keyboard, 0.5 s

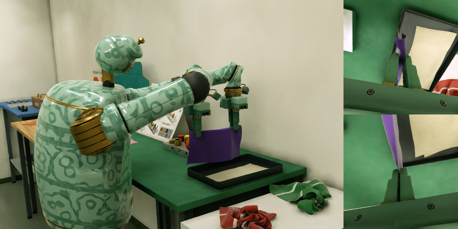R 76 330 1432, 0 100 0, 54 0 -84, 2. L 226 329 1521, 0 100 0, 54 0 -84, 9. Base. Camera 1336, -1 17 98, 100 5 0

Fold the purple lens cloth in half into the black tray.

R> d15 f26 s1 i1 j1 x2 L> d16 f26 s1 i1 j1 x5
